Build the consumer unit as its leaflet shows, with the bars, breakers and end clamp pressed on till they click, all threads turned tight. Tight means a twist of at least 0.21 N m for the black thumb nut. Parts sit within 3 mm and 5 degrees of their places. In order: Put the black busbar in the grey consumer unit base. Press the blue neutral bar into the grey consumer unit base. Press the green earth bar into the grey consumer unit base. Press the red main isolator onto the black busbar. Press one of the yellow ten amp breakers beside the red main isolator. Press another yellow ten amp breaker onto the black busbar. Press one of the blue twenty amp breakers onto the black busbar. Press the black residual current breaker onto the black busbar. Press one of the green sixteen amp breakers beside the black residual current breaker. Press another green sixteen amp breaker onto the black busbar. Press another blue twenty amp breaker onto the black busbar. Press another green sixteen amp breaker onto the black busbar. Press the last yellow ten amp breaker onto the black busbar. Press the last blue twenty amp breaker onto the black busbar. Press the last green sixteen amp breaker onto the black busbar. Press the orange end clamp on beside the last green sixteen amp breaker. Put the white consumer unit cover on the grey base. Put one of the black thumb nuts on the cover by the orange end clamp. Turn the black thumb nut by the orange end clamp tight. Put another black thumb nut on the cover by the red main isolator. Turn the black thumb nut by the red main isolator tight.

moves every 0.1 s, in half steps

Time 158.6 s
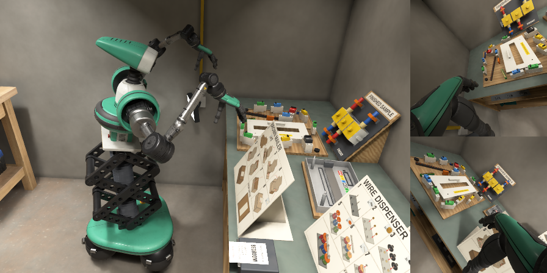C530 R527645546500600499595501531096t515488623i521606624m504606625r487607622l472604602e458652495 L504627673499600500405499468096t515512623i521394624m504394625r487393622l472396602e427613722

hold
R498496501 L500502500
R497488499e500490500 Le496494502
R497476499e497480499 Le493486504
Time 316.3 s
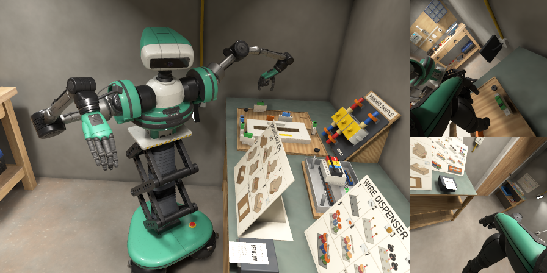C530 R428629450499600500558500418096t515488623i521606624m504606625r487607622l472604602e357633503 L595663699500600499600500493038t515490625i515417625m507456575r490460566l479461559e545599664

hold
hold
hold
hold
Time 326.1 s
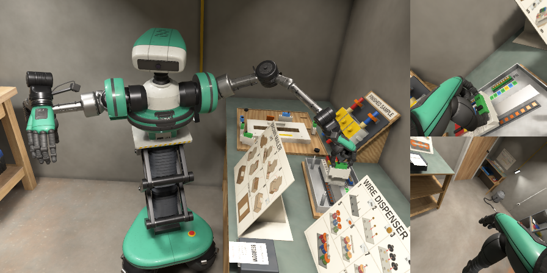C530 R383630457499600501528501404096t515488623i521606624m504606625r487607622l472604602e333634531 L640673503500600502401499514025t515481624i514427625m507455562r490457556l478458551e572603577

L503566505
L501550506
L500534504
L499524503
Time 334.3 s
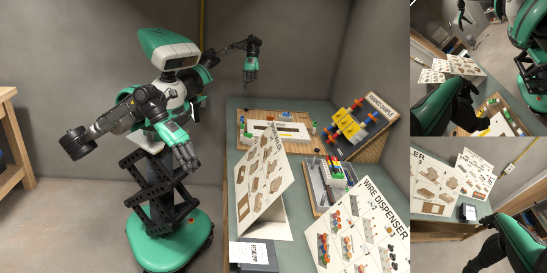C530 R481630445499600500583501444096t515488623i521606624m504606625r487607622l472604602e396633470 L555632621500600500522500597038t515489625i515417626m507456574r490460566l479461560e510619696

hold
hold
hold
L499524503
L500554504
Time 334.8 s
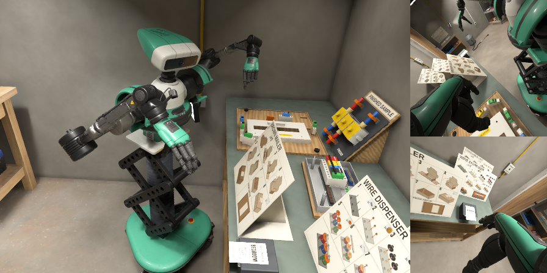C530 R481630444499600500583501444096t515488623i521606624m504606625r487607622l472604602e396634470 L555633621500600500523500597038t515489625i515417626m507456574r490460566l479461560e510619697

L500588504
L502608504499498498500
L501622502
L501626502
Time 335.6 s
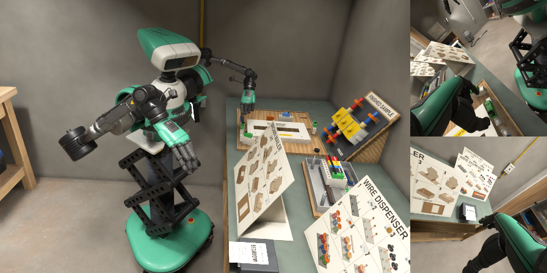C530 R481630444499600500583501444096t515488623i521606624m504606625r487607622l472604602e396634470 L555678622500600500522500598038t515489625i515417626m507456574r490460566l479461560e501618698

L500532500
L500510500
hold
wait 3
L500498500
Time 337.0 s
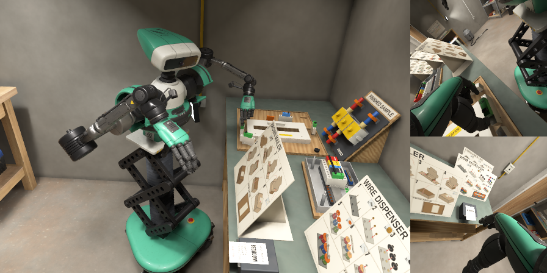C530 R481630444499600500583501444096t515488623i521606624m504606625r487607622l472604602e396634470 L556685622500600500521500598038t515489625i515417626m507456574r490460566l479461560e503618698

L502540499
L500524500
hold
hold
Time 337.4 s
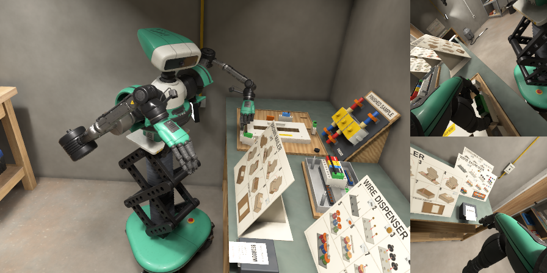C530 R481630444499600500583501444096t515488623i521606624m504606625r487607622l472604602e396634470 L556691622500600500520500598038t515489625i515417626m507456574r490460566l479461560e505619698

hold
L500500500t500498500i501502500
Lt500492500i501508500
Lt500499500i500501500
Lt501485498i501514498m500500498r500500499l500500499
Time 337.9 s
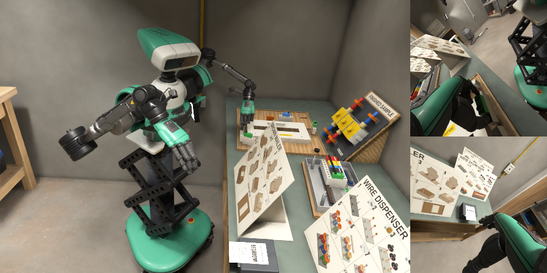C530 R481630444499600500583501444096t515488623i521606624m504606625r487607622l472604602e396634470 L556691622500600500520500598032t515486625i515422626m507456574r490460566l479461560e505619698

Lt502467491i503532491m500500497r500500497l500500497
Lt505450480i507547479m500500497l501500497
Lt506450477i508548476m500500497r500500497
Lt505451477m500500497r500500497l501499497
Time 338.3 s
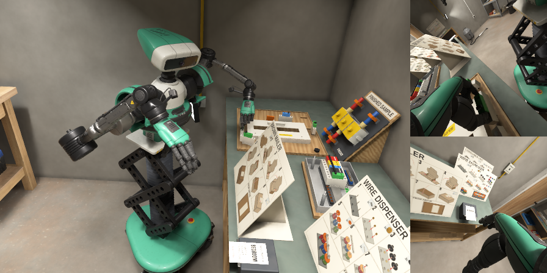C530 R481630444499600500583501444096t515488623i521606624m504606625r487607622l472604602e396634470 L556691622500600500520500598023t516479624i514426625m507456571r490460563l479461557e505619698

Lt504457482i508544481m500500497
Lt502467488i506540486m500500497r500500497l500500498
L500494500t501474492i505534490m500500497r500499497l500500498
L500474500t501480495i504528494m500500497l500500498
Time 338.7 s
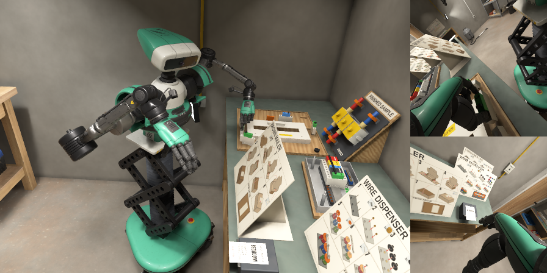C530 R481630444499600500583501444096t515488623i521606624m504606625r487607622l472604602e396634470 L556690622500600500520500598022t515478624i516424625m507456567r490460559l479461554e505619698

L500448500t501483496i502522495m500500497r500499497l500499498
L500414500499498498500t500486497i502516497m500500497r500499498l500499498
L509390500500492500500t500489498i501512498
L542390499500472500500t500490498i501511498m500499498r500499499l500499499
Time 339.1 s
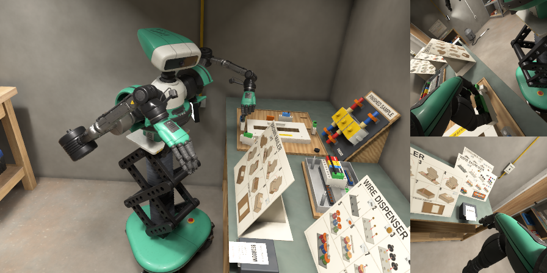C530 R481630444499600500583501444096t515488623i521606624m504606625r487607622l472604602e396634470 L557675622500600500518500598025t515480624i515426625m507456564r490459557l478460552e501618698

L580410498501448502500t501485497i502515497m500499499r499498499
L609446503499428503500t502479495i503521495
L622476510499418503500t502474493i503525493l500499500
L624494520498414501500t502473493i503527493
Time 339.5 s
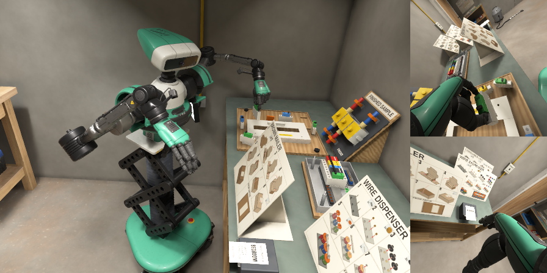C530 R481630444499600500583501444096t515488623i521606624m504606625r487607622l472604602e396634470 L576662622499600500474499596025t515480624i515426625m507455563r490457556l478459551e507616697

L623498529499414498500
L617500541501414497500t502474493i503525493
L612500553501414497500t502476494i503523494
L605500561499414498500t502480495i503519495
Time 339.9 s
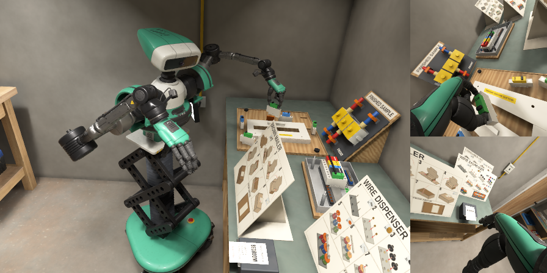C530 R481630444499600500583501444096t515488623i521606624m504606625r487607622l472604602e396634470 L597662628499600500429499570025t515480624i514427625m507455563r489457556l478458551e513611693

L598502569500414500500t501483496i503517496
L588502576502414499500t501485497i502515497
L577502580502414499500t501484497
L565502584502414499500t502480496i502518496
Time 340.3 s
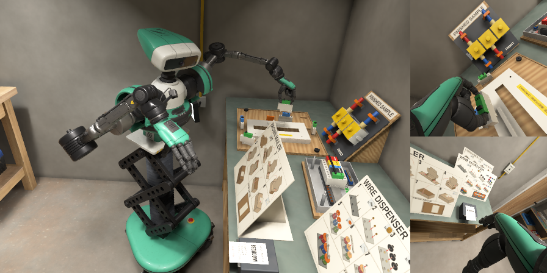C530 R481630444499600500583501444096t515488623i521606624m504606625r487607622l472604602e396634470 L618662644499600499401499511025t515481624i515426625m507455563r489457556l478458551e521609690

L554502585502414499500i502519495e538518487
L543502584502416499500e538524487
L532502580503420501500
L519504564503436501500
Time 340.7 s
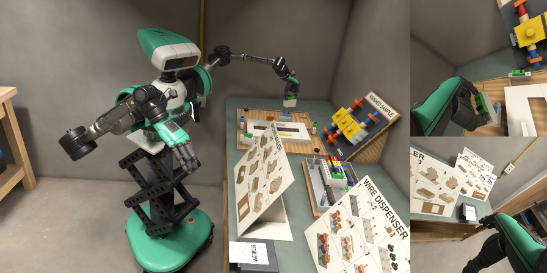C530 R481630444499600500583501444096t515488623i521606624m504606625r487607622l472604602e396633470 L627662660500600499411499454025t515481624i515427625m507455563r489457556l478458551e528613687

L510502546503454501500t501479495
L502502526503474501500
Lt501478495i502520495
Lt502478495
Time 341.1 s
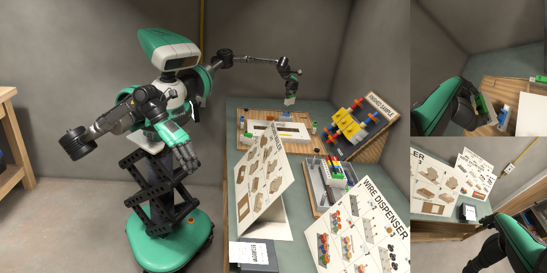C530 R481630444499600500583501444096t515488623i521606624m504606625r487607622l472604602e396633470 L629662666500600500423499436025t515481624i515427625m507455563r489457556l478458551e531616686

Lt502477495i503521495
hold
hold
Lt502479495i502520495 B500500498
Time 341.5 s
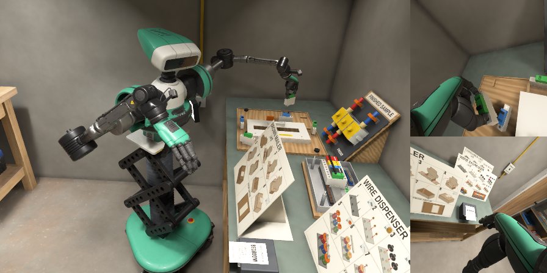C530 R481630444499600500583501444096t515488623i521606624m504606625r487607622l472604602e396633470 L629663666499600500423500436025t515480624i516426625m507455563r489457556l478458551e531616686

B500500490
B500500479
B500500467
B500499457
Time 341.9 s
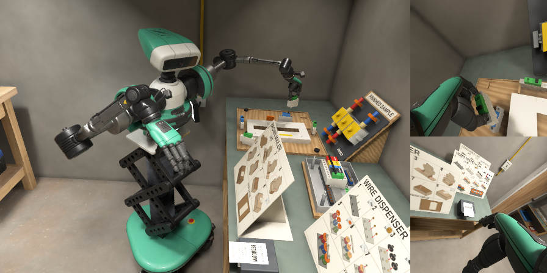C530 R474630443499600500580501440096t515488623i521606624m504606625r487607622l472604602e390633473 L633663657499600500420500440025t515480624i515426625m507455563r489457556l478458551e536616682

B499499447
B499499439
B499500431
B500500425
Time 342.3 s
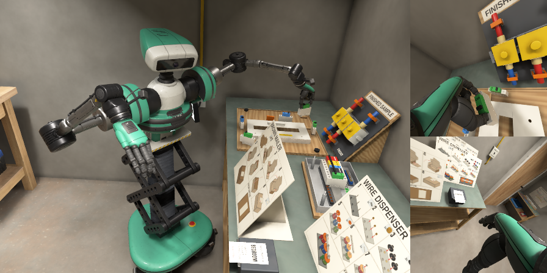C530 R449630441499600500568501427096t515488623i521606624m504606625r487607622l472604602e371633484 L641662626499600500411500454025t515480624i515426625m507455563r489457556l478458551e550616666

B499499420
B499499417
B499499415
B500499415
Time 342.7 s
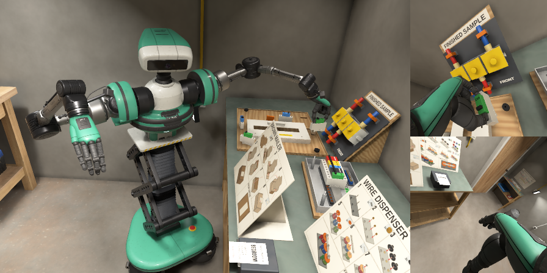C530 R419630444499600500552501415096t515488623i521606624m504606625r487607622l472604602e349633506 L644663586499600501404500473025t515480624i515426625m507455563r489457556l478458551e565616640

B499499417
B499499421
B499500426
B500500432
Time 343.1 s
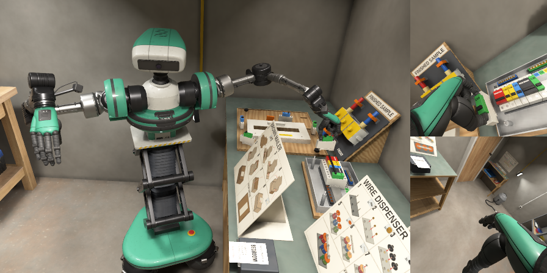C530 R383630457499600501529501404096t515488623i521606624m504606625r487607622l472604602e332634530 L637663537500600501400500499025t515480624i515426625m507455563r489457556l478458551e573616613

B500500440
B500499449
B499499459
B499499470
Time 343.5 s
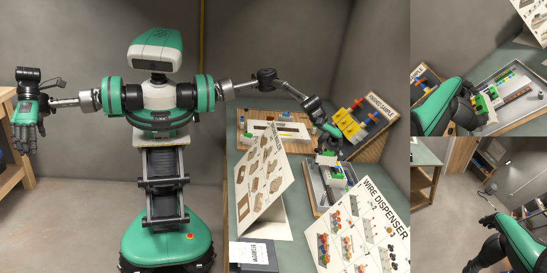C530 R364630468499600501514501401096t515488623i521606624m504606625r487607622l472604602e325634549 L627663509500600501401500514025t515480624i515426625m507455563r489457556l478458551e576616594

B500500482
hold
L502500499498500501500
hold
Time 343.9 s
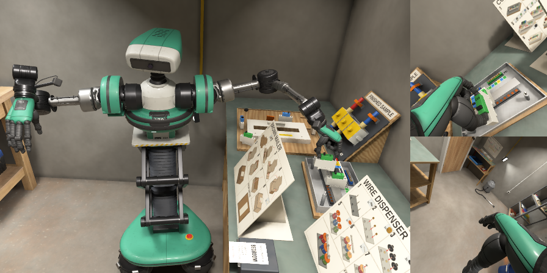C530 R360630471499600501511501401096t515488623i521606624m504606625r487607622l472604602e323634553 L624663503500600500401500517025t515480624i515426625m507455563r489457556l478458551e576616590

hold
Lt503479495
hold
hold
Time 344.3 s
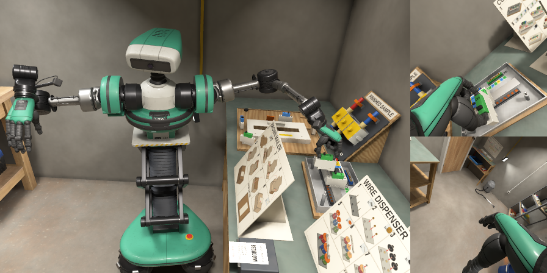C530 R360630471499600501511501401096t515488623i521606624m504606625r487607622l472604602e323633552 L624662503500600500401500517025t516481624i515426625m507455563r489457556l478458551e576616590

L504500498
L523502493
L545506484499498498500
L562514482
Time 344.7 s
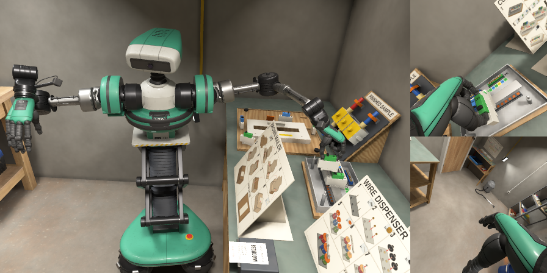C530 R360630471499600501511501401096t515488623i521606624m504606625r487607622l472604602e323633552 L628663501500600500401500517025t516481624i515426625m507455563r489457556l478458551e577621587

L569526481499496498500e508640431
L562540484500496500500e496624430
L532560484e493566461
L513578498e498518505
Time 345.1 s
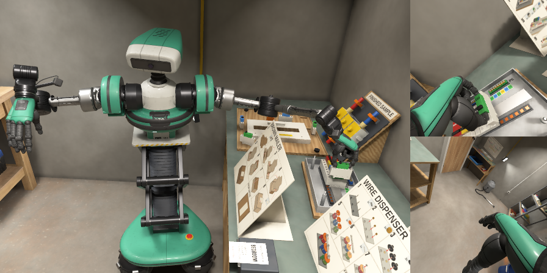C530 R360630471499600501511501401096t515488623i521606624m504606625r487607622l472604602e324634552 L640671498499600499401499515025t516481624i515426625m507455563r489457556l478458551e577643576

L502574504e501502520
L501556506
L499538503
L501524502
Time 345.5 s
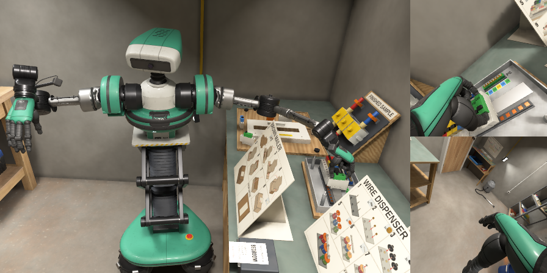C530 R360630471499600501511501401096t515488623i521606624m504606625r487607622l472604602e323634552 L640684499500600500401500515025t516481624i515426625m507455563r489457556l478458551e577643579

L500510500
hold
hold
hold
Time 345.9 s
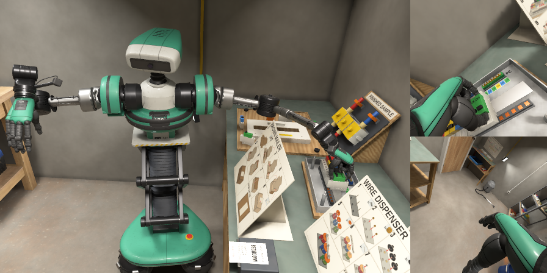C530 R360630471499600501511501401096t515488623i521606624m504606625r487607622l472604602e323634552 L640685499500600499401501515025t516480624i515426625m507455563r489457556l478458551e577643580

L499518498
L499534498t500478495i502521495
L500544500
L501552502t501474494i503524494
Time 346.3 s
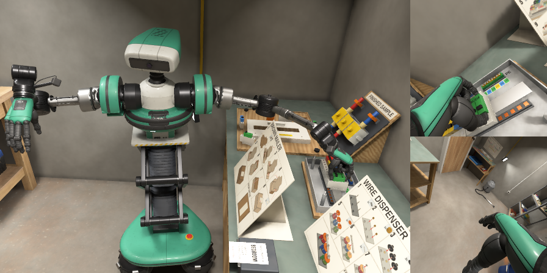C530 R358631471500600501511501401096t515488623i521606624m504606625r487607622l472604602e323634552 L640685499502600498401502515025t515480624i514426625m507455563r489457556l478458551e577643580

L503554501504498503500t502474493i504525493
L503548501t502473493i504526493
L502524499
L502500499t502472492i504528492
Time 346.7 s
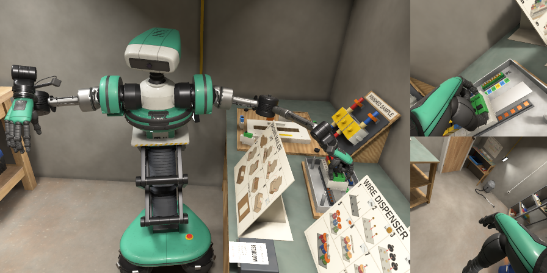C530 R359631471500600501511501401096t515488623i521606624m504606625r487607622l472604602e323634552 L640685499501600499401501514024t515480624i515426625m507455563r489457556l478458551e577644580

L502496499t502472492
L503496501t502473493i503526493
L501496502t502475494i502523494
Lt501477495i502520495
